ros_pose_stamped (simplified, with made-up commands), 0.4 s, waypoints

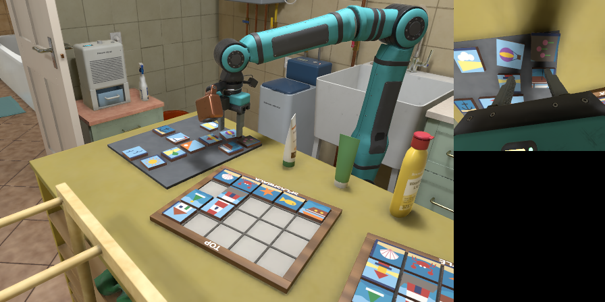R 501 -218 58, 0 0 -100, -14 99 0, 60. Camera 1180 494 507, -60 -64 -47, -73 68 1
pose: {position: {x: 0.5010, y: -0.2183, z: 0.0584}, orientation: {x: -0.069, y: 0.998, z: 0.002, w: 0.001}}
gripper: {position: 0.0603}

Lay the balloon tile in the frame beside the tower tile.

pose: {position: {x: 0.4636, y: -0.2560, z: 0.0451}, orientation: {x: 0.139, y: 0.990, z: -0.001, w: -0.001}}
